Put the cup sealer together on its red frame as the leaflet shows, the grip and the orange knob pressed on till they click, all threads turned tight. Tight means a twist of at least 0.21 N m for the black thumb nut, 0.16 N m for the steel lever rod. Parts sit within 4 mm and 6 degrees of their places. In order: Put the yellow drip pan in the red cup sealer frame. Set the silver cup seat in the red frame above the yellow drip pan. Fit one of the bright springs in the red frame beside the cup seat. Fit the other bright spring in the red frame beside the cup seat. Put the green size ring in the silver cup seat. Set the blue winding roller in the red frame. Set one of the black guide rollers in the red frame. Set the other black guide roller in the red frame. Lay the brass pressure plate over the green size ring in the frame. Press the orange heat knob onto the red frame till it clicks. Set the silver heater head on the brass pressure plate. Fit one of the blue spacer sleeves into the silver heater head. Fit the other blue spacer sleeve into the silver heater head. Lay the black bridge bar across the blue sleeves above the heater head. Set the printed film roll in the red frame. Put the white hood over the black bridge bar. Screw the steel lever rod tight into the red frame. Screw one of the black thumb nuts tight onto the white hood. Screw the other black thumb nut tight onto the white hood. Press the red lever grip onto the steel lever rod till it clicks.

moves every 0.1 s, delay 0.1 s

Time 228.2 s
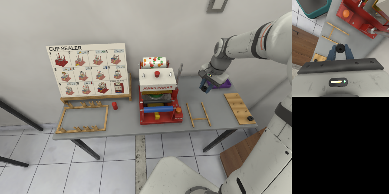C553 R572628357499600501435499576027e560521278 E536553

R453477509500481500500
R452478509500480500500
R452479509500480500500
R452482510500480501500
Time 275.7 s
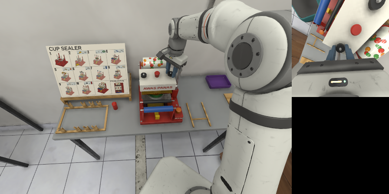C553 R533620374501600500439500579029e546526288 E536553

R499500500500558501500
R499500500500558501500
R499500500500558501500
R499500500500558501500
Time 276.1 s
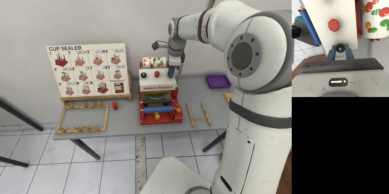C553 R533620374501600500518500598029e546526288 E536553

R499500500501558501500
R499500500501558501500
R499500500500558501500
R499500500500558501500
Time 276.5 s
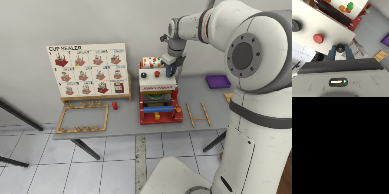C553 R533620374500600500585500553029e546526288 E536553

R499500500500558501500
R499500500500558501500
R499500500500558501500
R499500500500558501500
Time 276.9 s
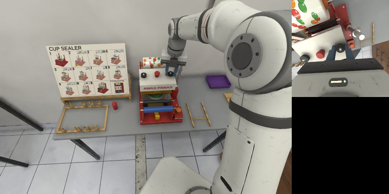C553 R533620374501600500596499473029e545526288 E536553

R499500500501558501500
R500500500501558502500
R500500500501558502500
R500500500500558501500
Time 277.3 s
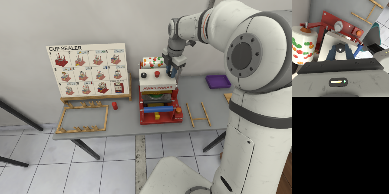C553 R533620374500600500545500411029e546526288 E536553

R500500500500558501500
R500500500500558501500
R500500500500558501500
R500500500500558500500
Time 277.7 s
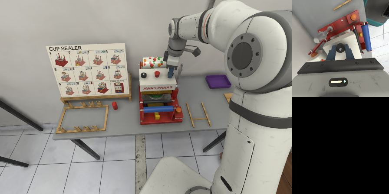C553 R533620374500600500465500406029e546526288 E536553

R500500500500558500500
R500500500500554501500
R500500500500534501500
R500500500500514500500
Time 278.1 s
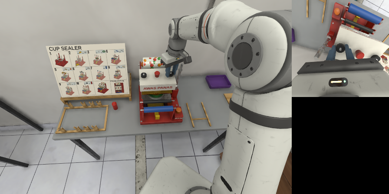C553 R533620374500600500409500458029e546526288 E536553

hold
R500500500500500500500
R500500500500499500510
R500500500500499500507
R500500500500495500500
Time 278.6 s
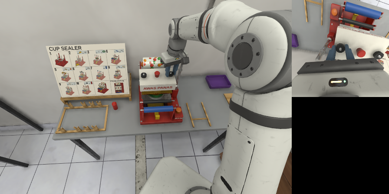C553 R533620374500600500407500463029e546526288 E536553

R500500500500477500500
R500500499500458500500
R500500499500448500500
R500500500500447499500
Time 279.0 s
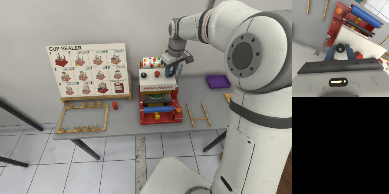C553 R533621374500600500423500436036e546526288 E536553

R500499500500446499500
R499500500500446500500
R500500500500446500500
R500500500500446500500
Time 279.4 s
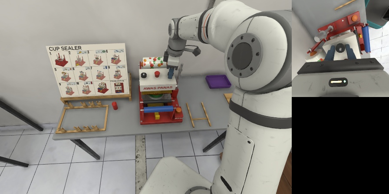C553 R533620374500600500489500401036e546526288 E536553

R500500500500446500500
R500499500500446500500
R500500500501446499500
R500500500501446499500
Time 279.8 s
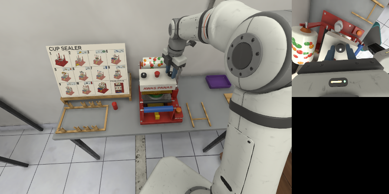C553 R533620374500600500562500422036e546526288 E536553

R500500499500447500500
R500499500500447500500
R500500500500446499500
R500500500500449499482
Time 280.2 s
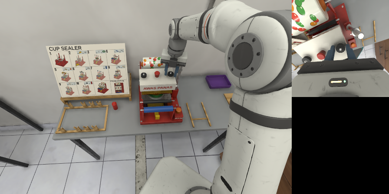C553 R533620374500600500599500487036e546526288 E536553

R500500500500468500500
R500500500500492500500
R500499500500519500500
R500500500500537500500
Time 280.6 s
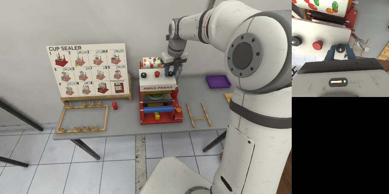C553 R533621374500600500595500532036e546526288 E536553

R500500500500546500500
R500500499500548501500
R500500500500548501500
R499500500500548501500
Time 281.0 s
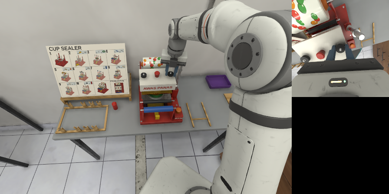C553 R533621374500600500596500473029e546526288 E536553

R499500500500548501500
R499500500500548501500
R499500500500548501500
R499500500500545501500
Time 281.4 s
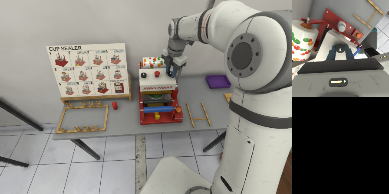C553 R533621374501600500558500418028e546526288 E536553

R499500500500532501500
R499500500500518501500
hold
hold
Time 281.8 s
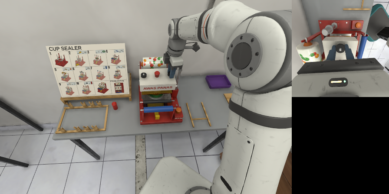C553 R533621374501600500516500401028e545527288 E536553

hold
R499500500500508501500
R499500500500514501500
R499500500500514501500
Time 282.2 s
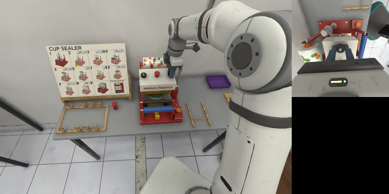C553 R533621374500600500512500401028e546527288 E536553

R499500500500510500500
R499500500500506500500
hold
hold
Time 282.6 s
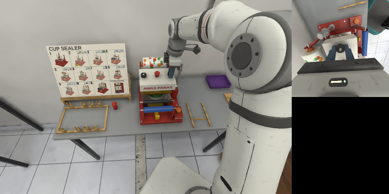C553 R533621374500600500495500400028e546527288 E536553

R499500500500501500512
hold
hold
hold
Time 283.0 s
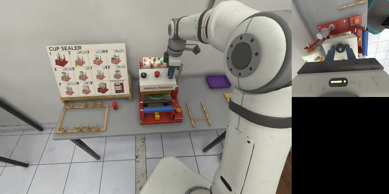C553 R533621374501600500494500400040e546527288 E536553

hold
hold
R500492500
R500484500
R496476499
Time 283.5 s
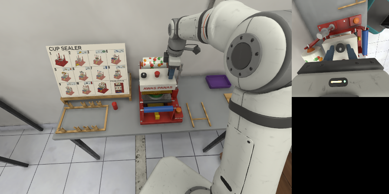C553 R533620374500600500494500400040e546526288 E536553

R491475499500499501508
R481482498
R471492498500499500500
R458499497500498500500
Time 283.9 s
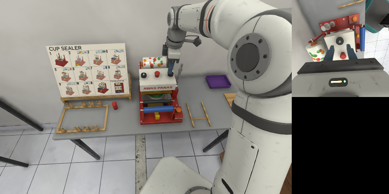C553 R530611374500600500495500400040e545525286 E536553

R449501496500498500500
R445503496501497500500
R445505496501497501500
R446510495501496501500
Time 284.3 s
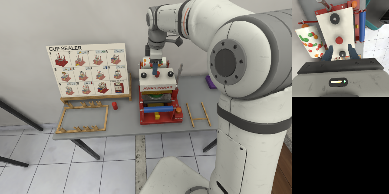C553 R509611372500600500498500400048e537526286 E536553

R449517495501496501500
R453525495501497501500
R458533494500497501500
R463540493499498500500
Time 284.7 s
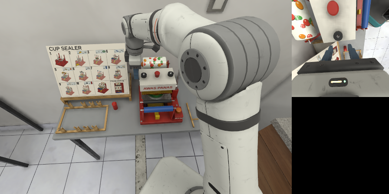C553 R488618370499600502503502400048e528530289 E536553

R466543494499498500500
R468544494
R468544494500499500500
R468544494
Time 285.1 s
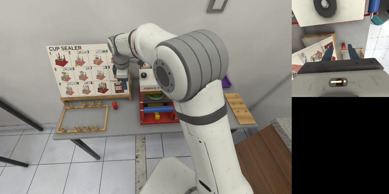C553 R474635367500600501506501400048e518538294 E536553

R468544494500499500500
R470543494
R472540494
R478530496
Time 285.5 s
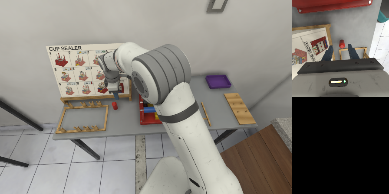C553 R460653364500600500507500400048e508548299 E536553

R485519498
R493509498
R498503499
hold
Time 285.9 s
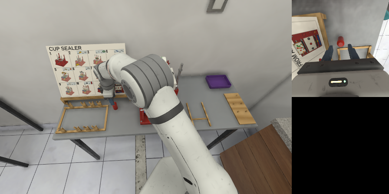C553 R454663363500600500507500400048e503554301 E536553

hold
hold
R500508500
R499516499
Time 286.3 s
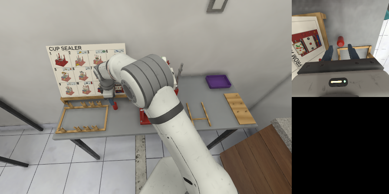C553 R454663363500600501507501400048e503554301 E536553

R499525499499500500500
R500526499
R500521500
R500512500
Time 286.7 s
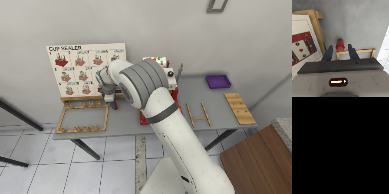C553 R453672363500600500507500400048e501559304 E536553

R500505500
hold
hold
R500499500500500500468
hold
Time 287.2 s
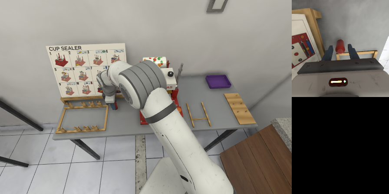C553 R453675363500600500507500400048e500560304 E536553

hold
R500500500
hold
hold
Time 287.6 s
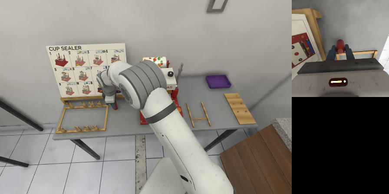C553 R453675363500600500507500400029e500560304 E536553

hold
hold
R500492500
R502481501
R507466503
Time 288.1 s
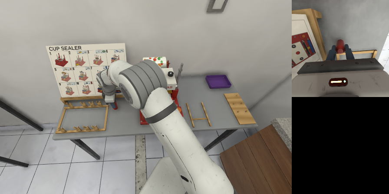C553 R454673363500600500507500400029e500560304 E536553

R513455505500500501500
R520450508501500502500
R525450510501500503500
R527451511501500503500
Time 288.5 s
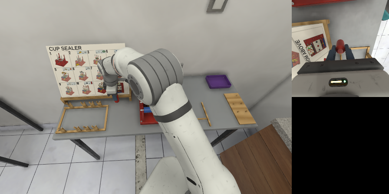C553 R460655365498600501507501400029e507550301 E536553

R527451511501500504500
R527451511501499504500
R527451512501499504500
R527452512501500505500
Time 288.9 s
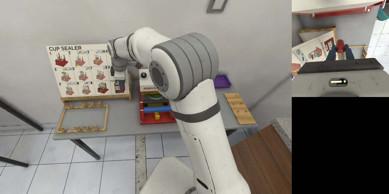C553 R471635370492600502507503400029e518539296 E536553

R528452512502500505500
R530452512502500504500
R531454513502500503500
R537460512502501501500
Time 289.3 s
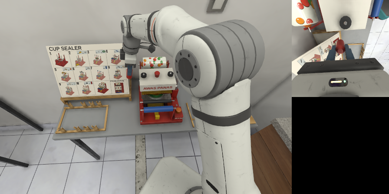C553 R483615375485599505507506400029e528532291 E536553

R544467510
R550474508500500497500
R554480507499500495500
R556485505498500494500
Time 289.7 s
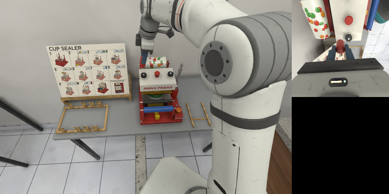C553 R501601380486599506507507400029e536528289 E536553

R557487502498500494500
R557489502498500494500
R557491502498500494500
R557495503497500495500
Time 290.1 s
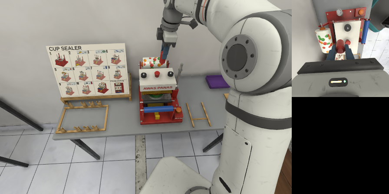C553 R522597381493600504507504400029e544526288 E536553

R554499502498500495500
R541502502498500497500
R526503501499500498500
R512502500
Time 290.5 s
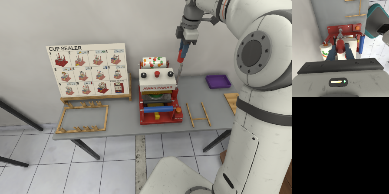C553 R543596382499600500507500400029e550527289 E536553

hold
hold
hold
R500504501
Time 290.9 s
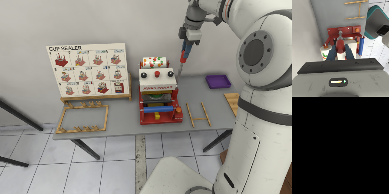C553 R547596382500600500507500400029e551527289 E536553

R500508501
R500510500
R500510500
R500508500500500500500
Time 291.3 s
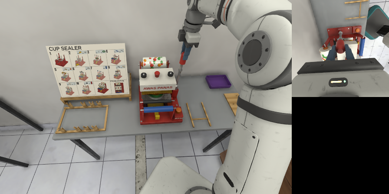C553 R547600382500600500507500400029e551527290 E536553

R500507500
R500505500
hold
hold
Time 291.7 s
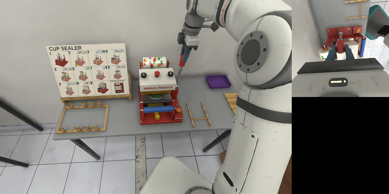C553 R547602382500600500507500400029e551528291 E536553

hold
R500506500
R500513500
R500517500
R500517500
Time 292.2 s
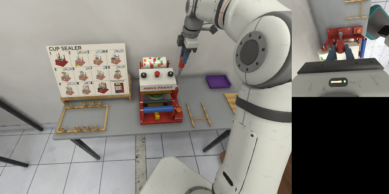C553 R547606382500600500507500400029e551528291 E536553

R500515500
R500513500
R500512500
R500515500
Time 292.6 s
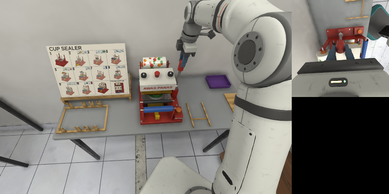C553 R547610383500600500507500400029e551529292 E536553

R500516500
hold
hold
R500518500
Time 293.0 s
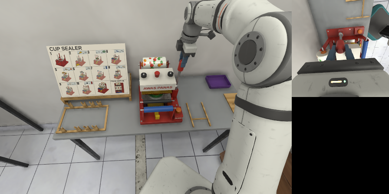C553 R547610383500600501507501400029e551528293 E536553

R500520501
R500521501
R500521500
hold
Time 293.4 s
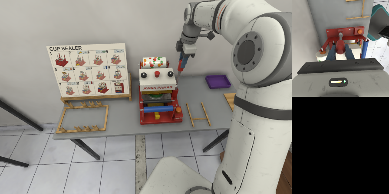C553 R547611383500600501508501400029e551529293 E536553

R500518500
hold
hold
R500512500
R500507500
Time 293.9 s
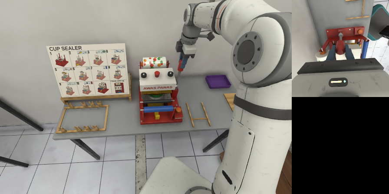C553 R547612383500600501507501400028e551529293 E536553

R500503500
R500499500
R500498500
hold
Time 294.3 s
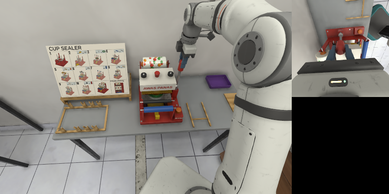C553 R547612382500600500507500400028e551529292 E536553

hold
R500500500500500500500
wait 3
R500500500500500500514
hold
hold
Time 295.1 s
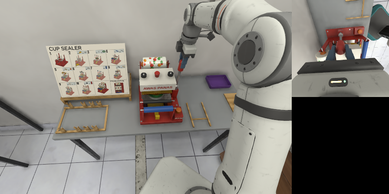C553 R547612382500600500507500400034e551529292 E536553

hold
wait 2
R500492499
R500483499499500500500
R501473499
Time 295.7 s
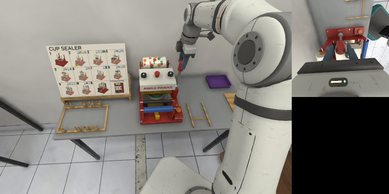C553 R547611382500600500507500400042e551528292 E536553

R502470497500500500527
R505472492
R508478484
R515485474
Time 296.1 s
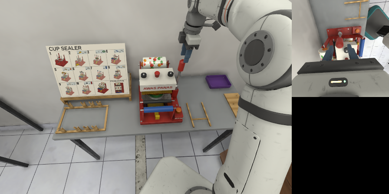C553 R548599381500600500507500400049e551526289 E536553

R521490465
R524493459
R523495460
R517497469
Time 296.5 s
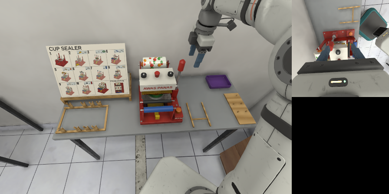C553 R555595368500600500507500400069e554520276 E536553

R511498480
R505500491
R502500497
hold
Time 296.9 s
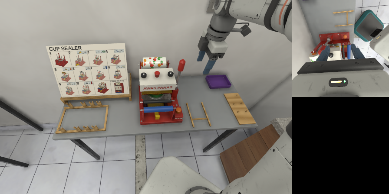C553 R561594358500600500507500400069e555517267 E536553

hold
hold
hold
hold
